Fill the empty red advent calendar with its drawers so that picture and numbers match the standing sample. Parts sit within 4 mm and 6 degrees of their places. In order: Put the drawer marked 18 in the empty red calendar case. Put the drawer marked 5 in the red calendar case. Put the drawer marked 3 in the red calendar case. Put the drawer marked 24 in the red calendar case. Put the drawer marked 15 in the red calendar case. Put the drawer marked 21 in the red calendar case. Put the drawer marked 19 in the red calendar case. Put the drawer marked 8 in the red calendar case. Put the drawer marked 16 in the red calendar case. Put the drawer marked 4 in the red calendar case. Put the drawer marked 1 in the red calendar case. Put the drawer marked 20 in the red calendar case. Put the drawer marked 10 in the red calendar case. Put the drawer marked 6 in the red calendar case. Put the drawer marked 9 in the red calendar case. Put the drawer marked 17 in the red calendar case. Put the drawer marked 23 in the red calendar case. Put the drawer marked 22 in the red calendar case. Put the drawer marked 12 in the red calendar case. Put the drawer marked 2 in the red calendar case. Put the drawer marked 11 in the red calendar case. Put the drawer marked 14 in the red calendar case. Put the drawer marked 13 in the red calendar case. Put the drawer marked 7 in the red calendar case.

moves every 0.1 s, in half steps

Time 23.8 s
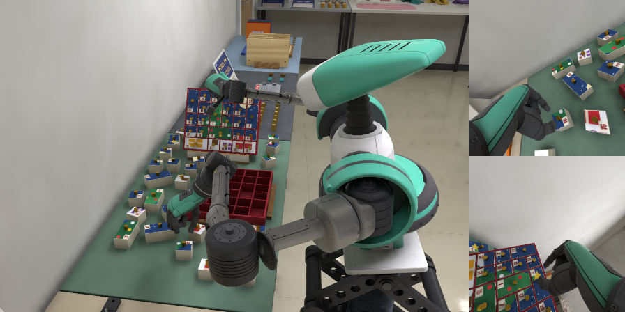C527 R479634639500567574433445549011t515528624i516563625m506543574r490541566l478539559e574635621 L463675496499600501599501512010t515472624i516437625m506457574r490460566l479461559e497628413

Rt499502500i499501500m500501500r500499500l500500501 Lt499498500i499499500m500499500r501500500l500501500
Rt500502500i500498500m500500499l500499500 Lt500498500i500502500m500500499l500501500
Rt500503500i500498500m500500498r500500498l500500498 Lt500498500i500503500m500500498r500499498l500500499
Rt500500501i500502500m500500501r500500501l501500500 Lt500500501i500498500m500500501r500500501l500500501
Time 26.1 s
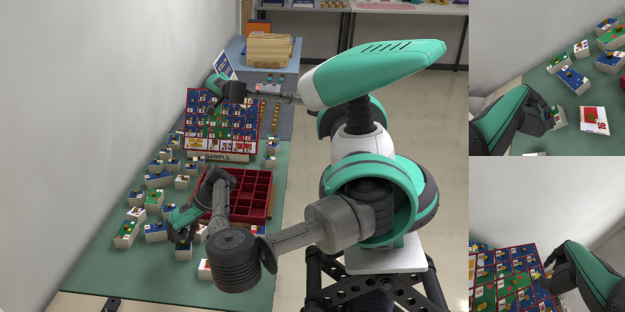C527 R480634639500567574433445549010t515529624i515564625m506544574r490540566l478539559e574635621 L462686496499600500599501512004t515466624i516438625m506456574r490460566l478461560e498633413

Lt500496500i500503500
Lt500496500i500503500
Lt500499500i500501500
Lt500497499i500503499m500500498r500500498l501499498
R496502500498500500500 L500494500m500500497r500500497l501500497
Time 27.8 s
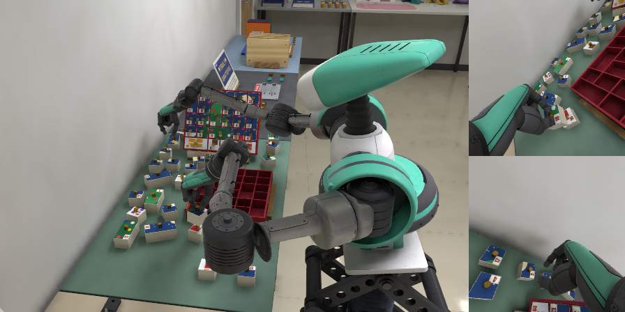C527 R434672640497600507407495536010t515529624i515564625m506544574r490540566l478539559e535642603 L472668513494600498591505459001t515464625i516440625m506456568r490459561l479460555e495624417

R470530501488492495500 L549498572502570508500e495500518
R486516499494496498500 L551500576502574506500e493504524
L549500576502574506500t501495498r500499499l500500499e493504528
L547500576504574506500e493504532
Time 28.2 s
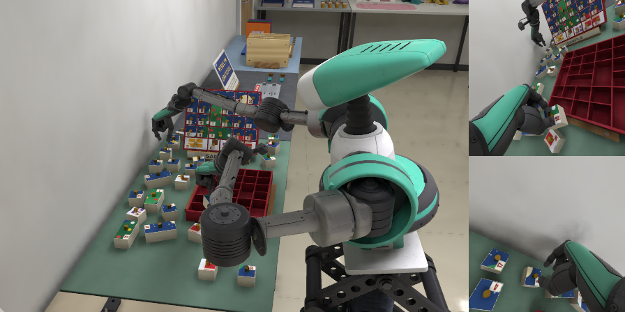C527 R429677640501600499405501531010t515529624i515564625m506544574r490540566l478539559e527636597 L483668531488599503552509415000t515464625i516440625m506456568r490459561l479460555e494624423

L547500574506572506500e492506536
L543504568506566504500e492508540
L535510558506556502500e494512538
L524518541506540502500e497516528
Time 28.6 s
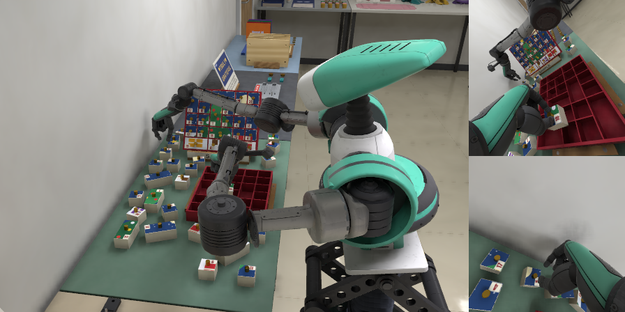C527 R429677640500600499405500531010t515529624i515564625m506544574r490540566l478539559e528637598 L492669546488599512506513401000t515463624i516440626m506456568r490459560l478460554e492626431

L513522525504524502500
L506522508502510500500
L502516502
L500508498
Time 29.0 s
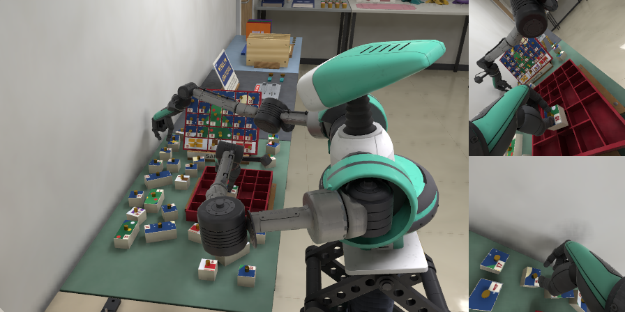C527 R429677640500600499405500531010t515529624i515564625m506544574r490540566l478539559e528637598 L494673549489598515495514401000t515463624i516440626m506456568r490459560l478460554e492629434

hold
hold
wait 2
R502500498 L500500500500498500500
R502504498 L498506500502496500500
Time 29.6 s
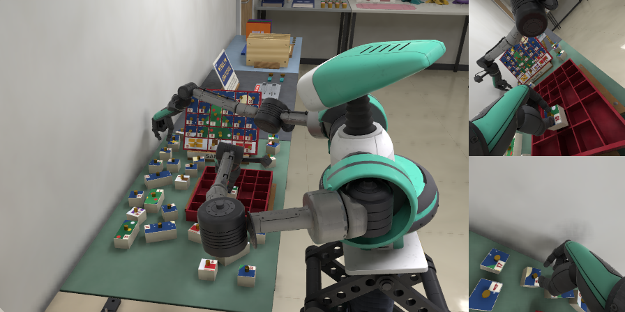C527 R429677640500600499405500531010t515529624i515564625m506544574r490540566l478539559e528637598 L494674549489598515495514401000t515463624i516440626m506456568r490459560l478460554e492629434

R502508500 L498510500504494500500
R502508498 L498510498506492500500
R502508498 L502508496504494500500
R502508500 L506506494
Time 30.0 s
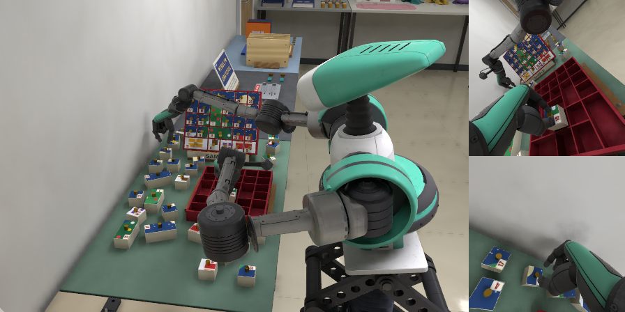C527 R429679639500600499405500531010t515529624i515564625m506544574r490540566l478539559e529639598 L494676549488598517500518402000t515463624i516440626m506456568r490459560l478460554e493631432

R502508500 L506504492
R502508498 L502506496
R502508498 L500508500t502496499
R500508500 L500510500
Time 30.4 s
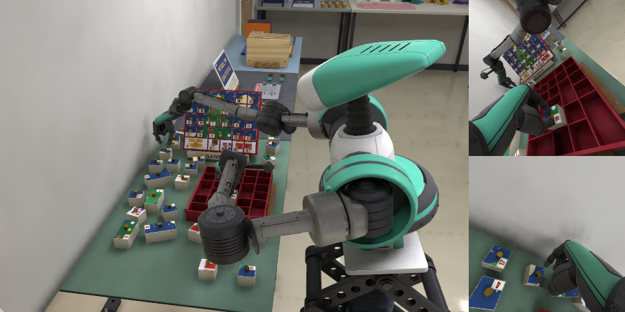C527 R430681639500600499405500531010t515529624i515564625m506544574r490540566l478539559e529640598 L494677548488598517501518402000t515463624i516440626m506456568r490459560l478460554e493632431

R500508500 L500512502498500498500
R500506500 L498510504496500496500
R502508500 L496510504494500496500
R500508500 L496510504492500496500
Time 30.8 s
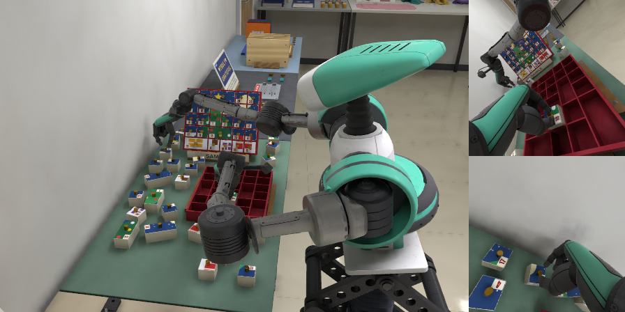C527 R430683639500600499405500531010t515529624i515564625m506544574r490540566l478539559e529640598 L494680549490598515501515401000t516464624i516440626m506456568r490459560l478460554e493632433

R500508500 L498510504492500496500
R500508500 L498510504492500496500
R500508498 L498510504494500496500e499494514
R500508498 L498510504494500496500
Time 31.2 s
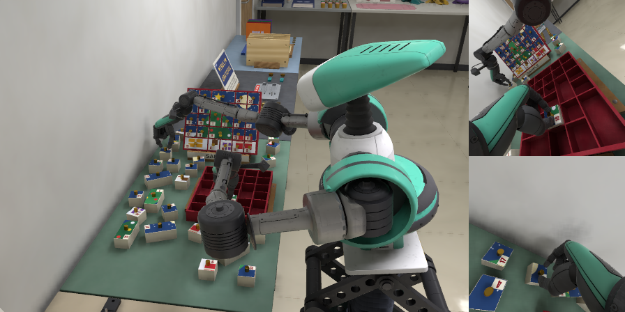C527 R430685639500600499405500531010t515529624i515564625m506544574r490540566l478539559e529641598 L493682549493599510501510401000t516464624i516440626m506456568r490459560l478460554e493632436

R502508500 L498510502494500496500
R502508500 L498510504494500496500
R500508500 L498508504494500496500
R500506500 L498506504494500496500
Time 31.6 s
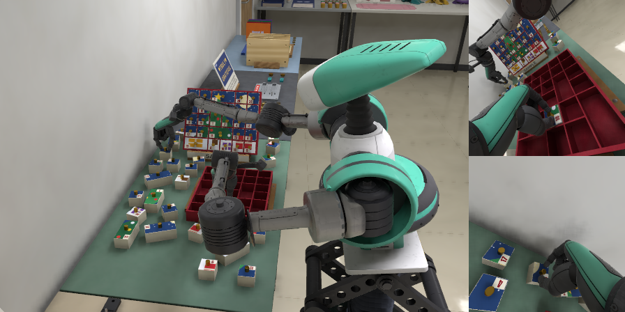C527 R430687639500600499405500531010t515529624i515564625m506544574r490540566l478539559e529641597 L493684550497600505501505400000t516464624i516440625m506456568r490459560l478460554e493632439

hold
Rt500504500i500499500m500500499r500500499
Rt500505499i500497499m500500497r500500497l501501498
hold
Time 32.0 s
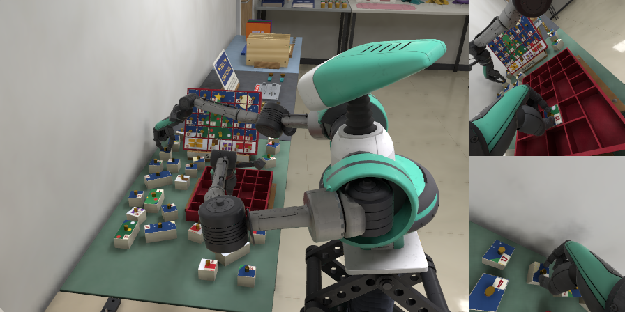C527 R430687639500600499405500531007t515531624i516563625m506544573r490540565l479539559e529641597 L493685550498600503501503400001t516464624i516441625m506456568r490459560l478460554e493632440

Rt500503499m500500497r500500497l501500497 Lt500498499i500502499
Ri500499500m500500497r500500497l500500498 Lt499500500i500500501
Rm500500497r500501498l500500498 Lt500501500i500499500
Rl500501498 Lt500501500i500498500
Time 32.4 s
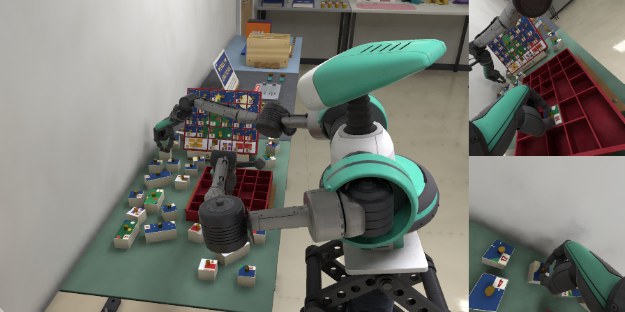C527 R430687639500600499405500531003t515534623i516561624m506544569r490540562l479540556e529641597 L493685550498600503501503400002t515465624i516440626m506456568r490459560l478460554e492632440

Rm500500498r499501499 Lt501502500i500498499
Rt500501500 Lt501503500i500497500
Lt500504500m500500501r500500501l500500501
Rr500501499 Lt499504500i499498500m500500502r500501503l500500502
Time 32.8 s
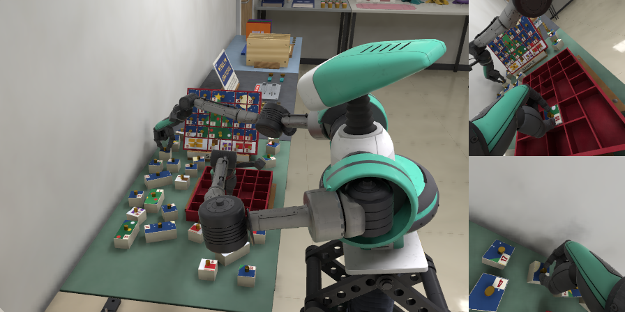C527 R430687639500600499405500531003t515534623i516560624m506544568r490541561l479541555e529641597 L493685550498600503501503400007t516468624i516437626m506456568r490459560l478460555e492632440

R500490500 L500490500m500500502r500502503
R500478500t500501500 L500474500m500500502r500501503l500500502
R500458500i500499500 L490456498500496500500m500500502r500500502
R500442498 L476446495500492500500m500500502r500500502l501500502
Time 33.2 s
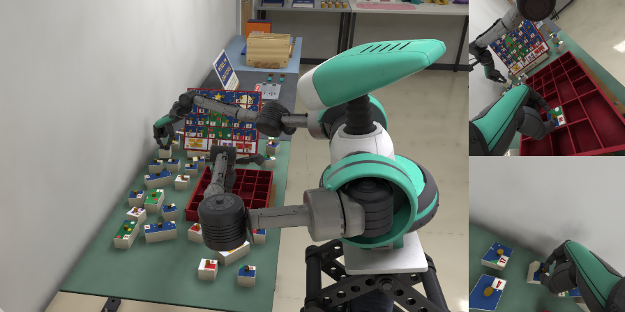C527 R430684639500600499405501531003t515535623i516561624m507544568r490542560l479541554e529640598 L492681550498600503502503400010t515471624i515436625m507456571r490460564l478460557e492630440

R506434492500506500500t500501500 L446454490500484500500m500500502r500500502
R517440485498514498500 L415472484498472500500m500500502
R535458470496528498500t500502500i500499500 L389488481498464498500l500501501e498484496
R554476450494546498500 L379498481498460498500m500500502e500486502
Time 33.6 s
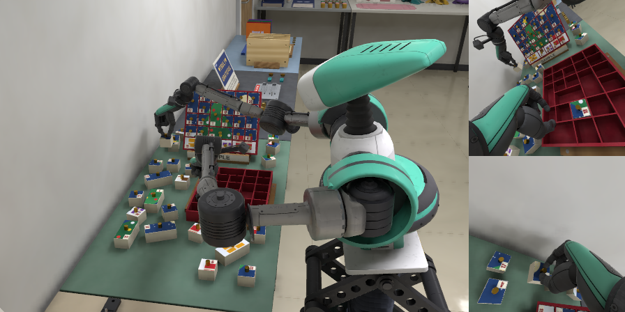C527 R433671636501600498409501542002t515535624i516560624m507544567r490542560l479541554e534642602 L475673547499600502521503402010t515471624i515436625m507456573r490460566l479461559e492626438

R571490437494560496500i500498500 L379504479498460500500e500494510
R579494427492568496500 L385506479498462500500e499498516
R586500422490572496500i500497499 L405510482498470500500
R586502420490574498500t500502499 L434508489500480502500
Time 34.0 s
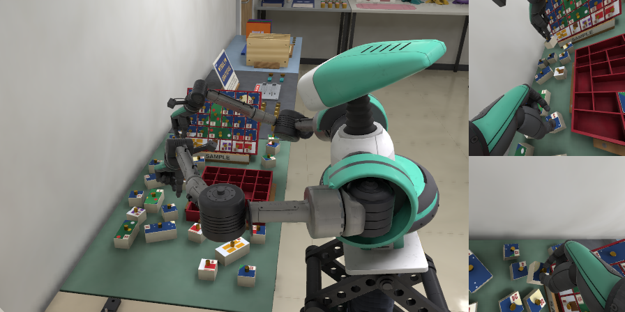C527 R450670621500600493439505579002t515535624i516560625m507544567r490542560l479541554e545651607 L451674542500600501547500412010t515471624i515436625m507456575r490460566l478461559e492625441

R579502427490568498500t500503499 L464506494500488502500
R569500439492556498500i500498500
R556496446492548498500e509478516
R550496446492546500500e520416551
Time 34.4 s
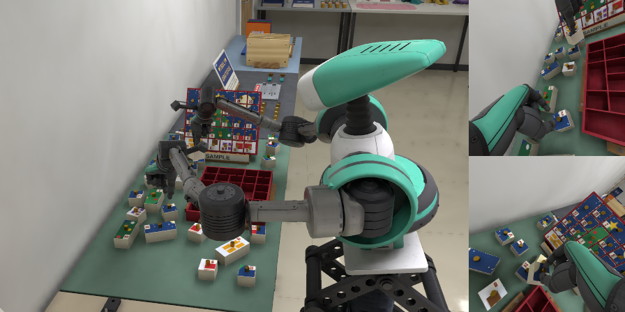C527 R465670606495599489478510597001t515536623i516560625m507544567r490542560l479541554e549653607 L446675542500600501551501414010t515471624i515436625m507456575r490460566l478461559e492626443

R556498448494548500500t500502500e523384557
R564502449492552500500i500497499e516386541 L500500500
R567502445492556500500e509400524
R571506441492558502500t500503499e503414512
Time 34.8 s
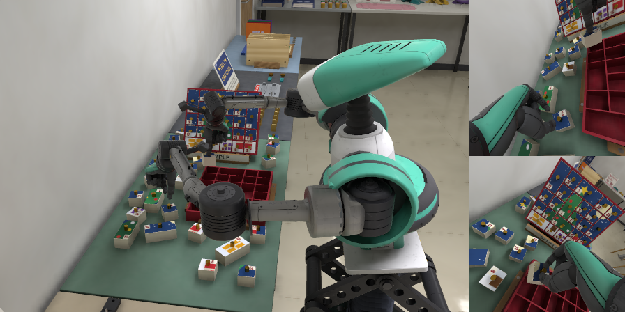C527 R476670596490599488510513599002t515535624i516560625m507544567r490542560l479541554e553630617 L446675542499600500551501414010t515471624i515436625m507456575r490460566l478461559e492626443

R565510445494554502500e506436508
R548518462494540500500e498470500
R527522477496524500500e498494500
R510522490
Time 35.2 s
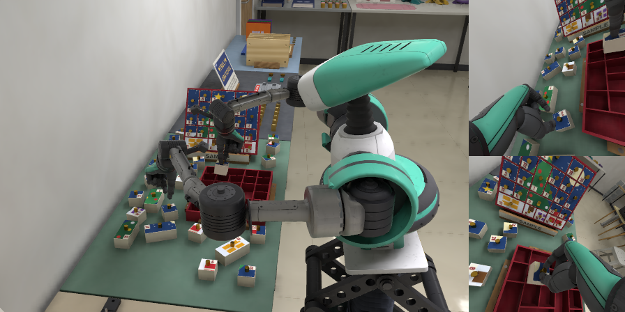C527 R488673587484598490542516589001t515536624i516560625m507544567r490542560l479541554e553622617 L446675542499600501551501414010t515471624i515436625m507456575r490460566l478461559e492626443

R500514498
hold
hold
hold
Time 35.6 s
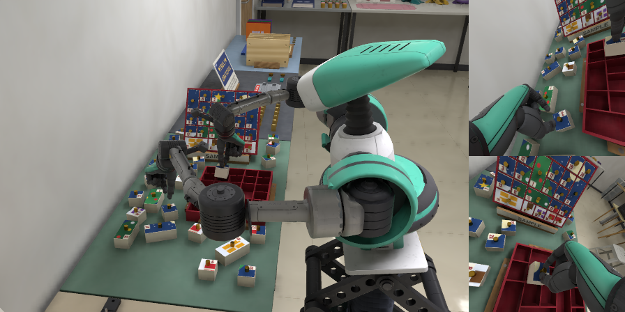C527 R488675586484598490544517588001t515536624i516560625m507544567r490542560l479541554e553623617 L446675542499600501551501414010t515471624i515436625m507456575r490460566l478461559e492626443

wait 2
R500502498
R502506498504502500500 L502504500
R502510500508502502500 L502508500
R504508502 L502510500
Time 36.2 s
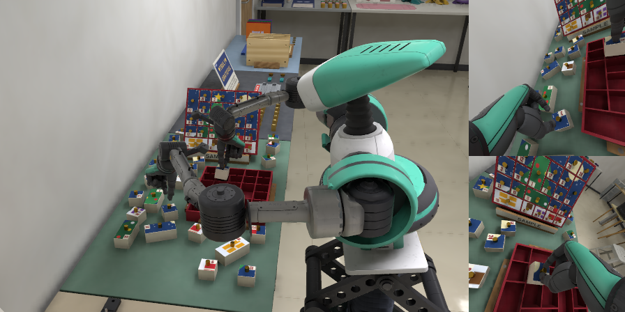C527 R488677586483598493545514588001t515536624i516560625m507544567r490542560l479541554e552623617 L446677542499600500551501414010t515471624i515436625m507456575r490460566l478461559e492626443

R508504504502500500500 L502508500
R508504504 L502508500
R504508502 L502510500
R500510500 L502510498
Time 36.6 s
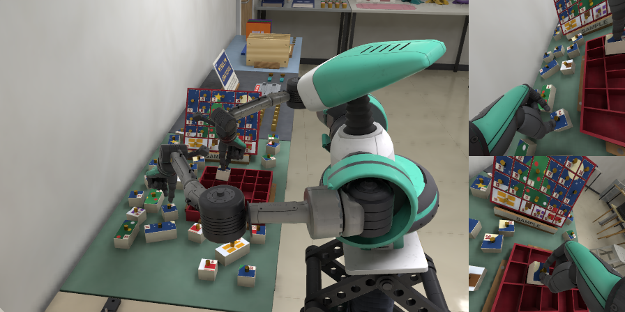C527 R489678587483598493545514588001t515536624i516560625m507544567r490542560l479541554e553624618 L446679542499600501551501414010t515471624i515436625m507456575r490460566l478461559e492627443

R498510500 L502510498
R498510498502500496500 L502508498
R496510496504500494500 L502508500
R496510496506500494500 L500508500
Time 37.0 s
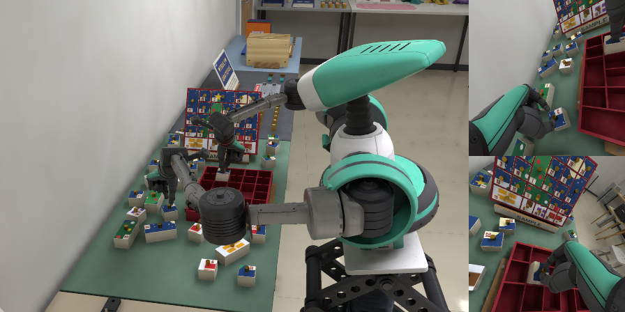C527 R489680587485599495545511588001t515536624i516560625m507544567r490542560l479541554e551625617 L447680542499600501551501414010t515471624i515436625m507456575r490460566l478461559e492628442

R496510498506500494500 L500510500
R496510496504500492500e480494491 L500508500
R496510496504500492500e478490489 L500508500
R496510498504500494500e480492489 L500508500
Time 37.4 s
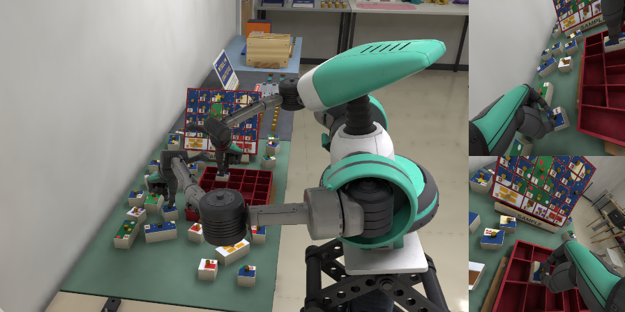C527 R488683586491600499546505589001t515536624i516560625m507544567r490542560l479541554e547624615 L447683542499600500551501414010t515471624i515436625m507456575r490460566l478461559e492629443

R498510498504500494500e484496491 L502510500
R496510496504500494500e480494489 L502510500
R496510496504500494500e480494489 L500508500
R496510496504500494500e482494489 L500508500
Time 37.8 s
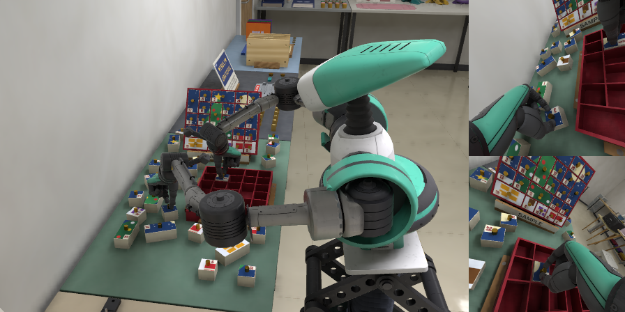C527 R487686585496600502546500589001t515536624i516560625m507544567r490542560l479541554e543623613 L447685542499600501551501414010t515471624i515436625m507456575r490460566l478461559e492630443

R498506498504500496500e486496491 L500506500
R500500500502500498500
Rt501502500m500500501r500500501
R500500500
hold
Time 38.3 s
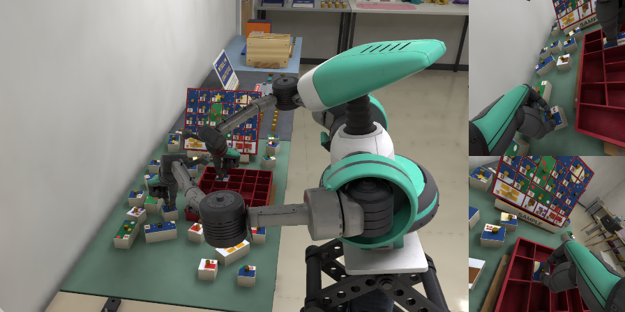C527 R487686585497600504546498589001t515536624i516560625m507544568r490541561l479541554e541622611 L447685542499600501551501414010t515471624i515436625m507456575r490460566l478461559e492631443

hold
Lt500497500i500503500
Rt500501500i500499500 Lt500495500i501505500
Rt500499500i500501500
Rt500498500i500502500 Lt500495500i501505500
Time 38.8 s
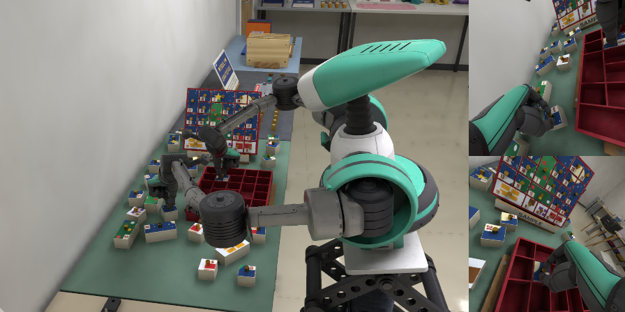C527 R487686585497600504546498589002t515535624i516561625m507544568r490541561l479541554e541622611 L447685542499600501551501414003t515466624i516440625m507456575r490460566l478461559e492631443

Rt500497500i500502500 Lt499496500i500505500
Ri500502500 Lt500499500i500501500
Ri500501500 Lt500496498i500504498m500500498r500500499l501500499
Rt500498500i500499500 Lm500500497r500500497l501499498
R500496500t500498500i500499500 L500498498t501493498i501506498m500500497l501500497
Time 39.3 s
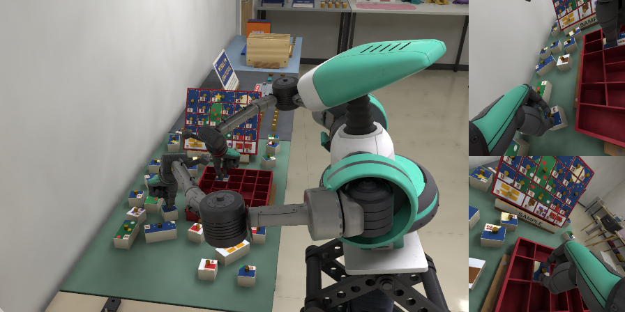C527 R487686585497600504546498589005t515533624i516562625m507544568r490541561l479541554e541622611 L447685542499600501551501414001t515465624i516442625m507456573r490460565l479461558e492631443

R500480500t500498500e500484500 L500484500m500500497r500500497
R498464502500498500500t500498500i499501500m500500501r500500501l500499501e498470498 L502468500m500500497r500499497l500500498
R485450511500492500500t500498500m500500502r500499503l500500502e500464498 L502450500t500495499m500500497
R467448525498482498500i499502500l500500503e502462498 L502440498500502500500
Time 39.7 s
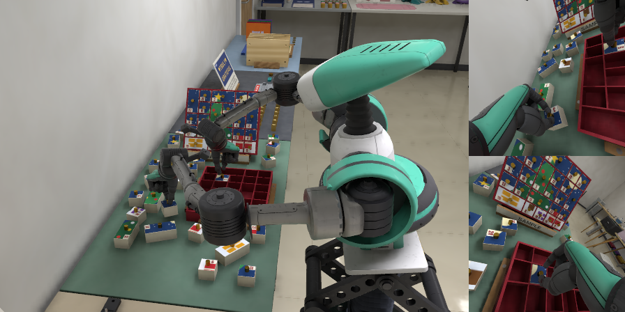C527 R486680586497600504544498590008t515530624i515563625m507544569r490541562l478540555e542617612 L447679542499600501551501414001t515465624i516442625m507456569r490459561l479461555e492628442

R436464547498468498500m500500502r500499503l500500502e500462496 L508436500498508500500
R411484568498454498500m500500502r500500502l500500502e496472494 L516446501498520500500
R401498576498448498500m500500502r500500502 L526466499498536502500
R405506572498450498500m499500502 L538484498496550502500
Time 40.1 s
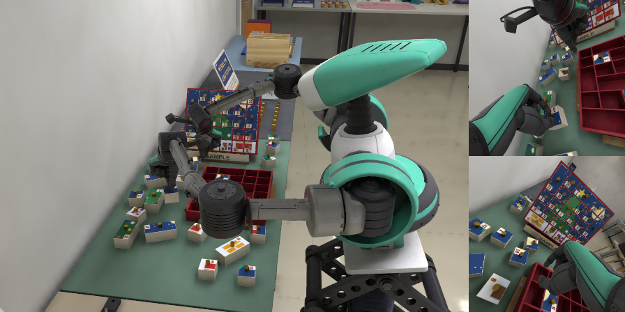C527 R469675599499600501515500599009t515530624i515564625m507544572r490540565l478540558e541612610 L450668542498600500538500407001t515465624i516442625m507456568r490459561l479461555e492624441

R430510553500462500500m499500502l501499501 L546496496496562502500
R457508532500476502500m500500502 L550498496496566504500
R481504515 L550498494496568504500e502508504
R496500504 L552498494498568504500e499506512
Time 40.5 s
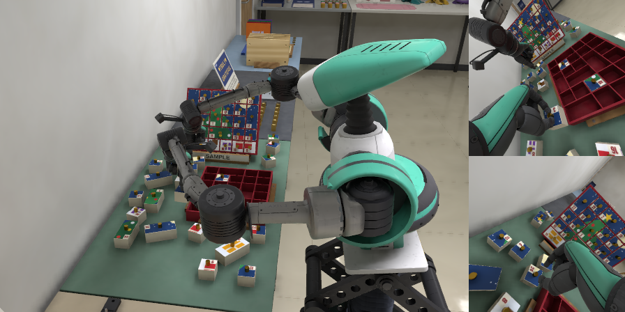C527 R458677607500600500495500600009t515530624i515564625m506544574r490540566l479539559e539613609 L460668541494600498491497400001t515465624i516442625m507456568r490459561l479461555e492627442

L552500496498568504500e501508516
L552500496498568504500
L550500494498568506500
L552500494500568506500
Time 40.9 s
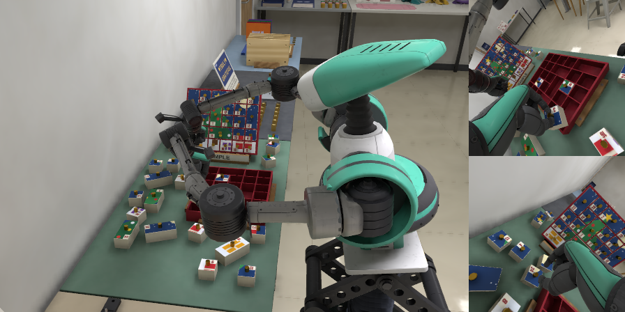C527 R458677607500600500496500600009t515530624i515564625m507544574r490540566l479539559e539613610 L471668540489599500443494418001t515465624i516442625m507456568r490459561l479461555e492628446

L552500494500568504500
L552498494500568504500e503498526
L550500494502566504500e503496524
L548500494502566504500e505498524
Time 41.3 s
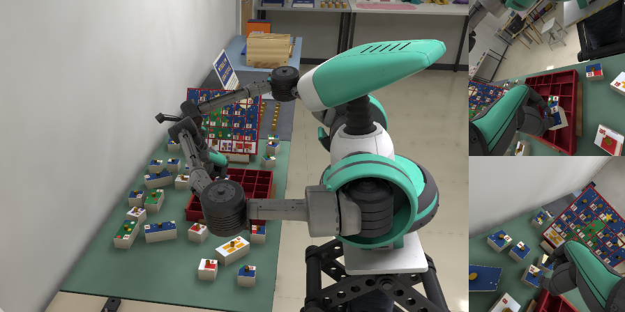C527 R458677607500600500496500600009t515530624i515564625m507544574r490540566l479539559e539613610 L481668539487599506414492450001t515465624i516442625m507456568r490459561l479461555e493629451

L546504494502562504500e505500524
L542508494502554504500
L530516497502540502500
L518522499502524500500
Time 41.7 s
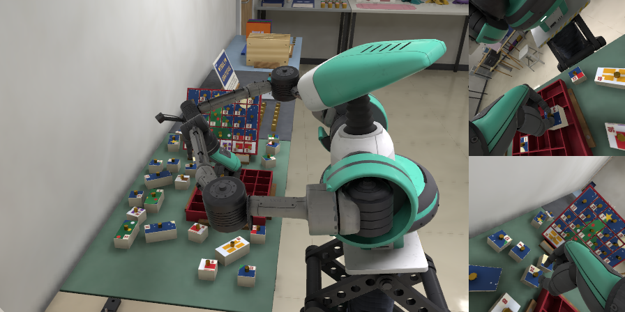C527 R458677607500600500496500600009t515530624i515564625m507544574r490540566l479539559e539613610 L491670538488598514401489494001t515465624i516442625m507456568r490459561l479461555e494630455

L508524498500510500500
L502518498
L500508500
L500502500500500500500t501494499m500500499r500499499l500499499
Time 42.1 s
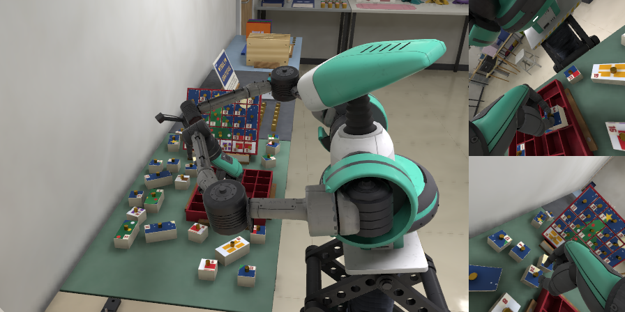C527 R458677607500600500496500600009t515530624i515564625m507544574r490540566l479539559e539613610 L492674538489598515401489498001t515465624i516442625m507456568r490459561l479461555e494632455

hold
hold
hold
R500500500
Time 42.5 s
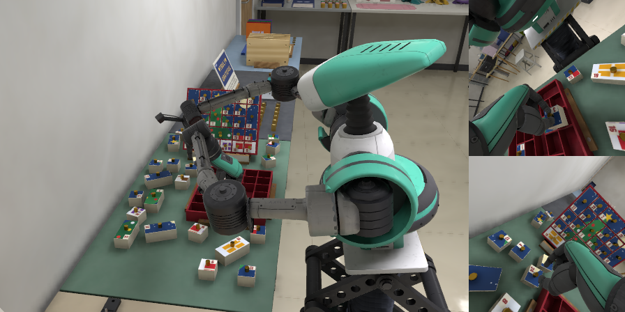C527 R458677607500600500496500600009t515530624i515564625m507544574r490540566l479539559e539613610 L492674538489598515401489499001t515465625i516442625m507456568r490458560l478460554e494632455

R500504500 L502504498500498500500
R502506500 L502508498500496502500
R502508500 L502510498500496502500
R500508502502500500500 L502508494
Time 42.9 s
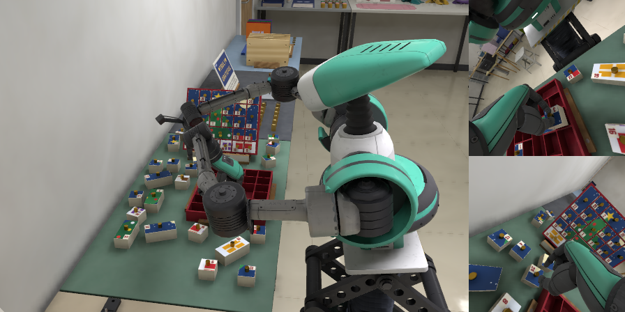C527 R458678607499600500496500600009t515530624i515564625m507544574r490540566l479539559e539614610 L492676538488598514401488496001t515465625i516442625m507456568r490458560l478460554e494633454

R500510502 L504506492
R502510500 L504506492
R502508500 L502508496
R502508500e496498498 L502508500
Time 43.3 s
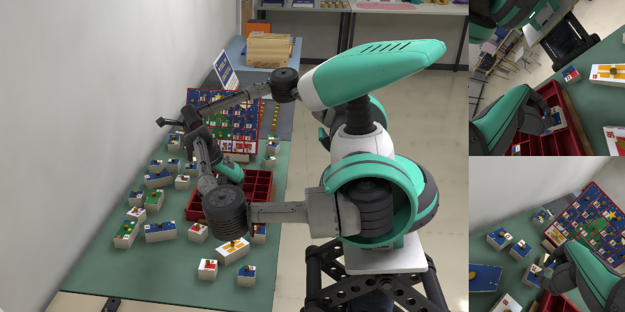C527 R458680607500600501495499600009t515530624i515564625m507544574r490540566l479539559e539614609 L493677536488598514401488496001t515465625i516442625m507456568r490458560l478460554e494634453

R500508500e498496498 L500510502
R500508500 L498510502498500498500
R500508500 L498510504494500496500
R502508500 L498510504494500496500
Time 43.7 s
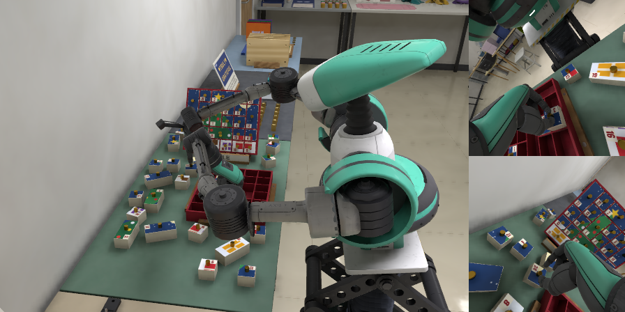C527 R458682607499600501496499600009t515530624i515564625m507544574r490540566l479539559e539614609 L493679537489599512401490496001t515465625i516442625m507456568r490458560l478460554e494634455

R502508500 L498510504494500496500
R502508500 L498510504492500494500
R500508500 L498510504492500494500
R500508500 L500512504494500496500e503494518
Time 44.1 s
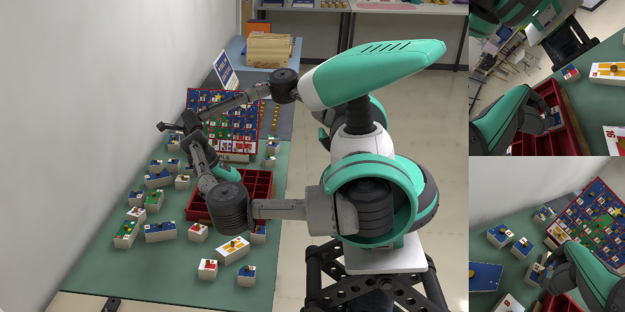C527 R458684608500600501496499600009t515530624i515564625m507544574r490540566l479539559e538615609 L492682538494600507400494497001t515465625i516442625m507456568r490458560l478460554e496635459

R500508500 L500510504494500496500e503492516
R500508500 L498508504494500496500e503492518
R502508500 L498508504494500496500e505494518
R502508500 L496510504494500498500e505496518
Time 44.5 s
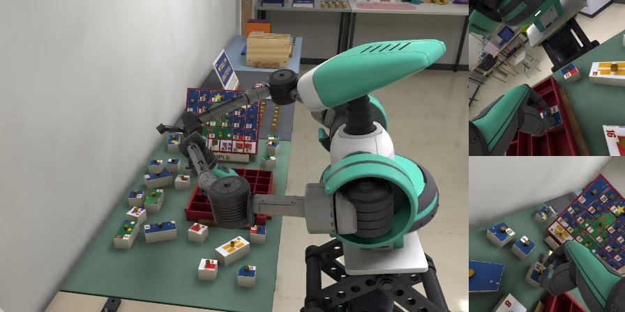C527 R458686608500600501495499600009t515530624i515564625m507544574r490540566l479539559e538616609 L492684538497600502400497497001t515465625i516442625m507456568r490458560l478460554e496633463

R500506500 L498508504494500498500e507496516
R500504500500500498500 Le504498510
L500502500
hold
Lt501493498i500504499
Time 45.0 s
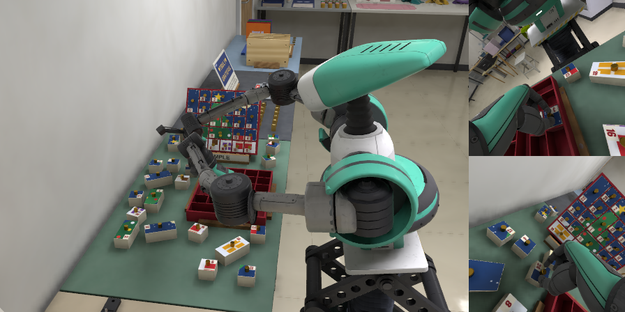C527 R458687608500600501495499600009t515530624i515564625m507544574r490540566l479539559e538616609 L491685539498600500400498497001t515465625i516442625m507456568r490458560l478460554e497633465

Rt500503500i500497500 Lt501496499i500503500
Rt500504500i500496500 Lt500499500i500501500
Lt500501500i500500499
Rt500503500i501496500 Lt500502500i500499499
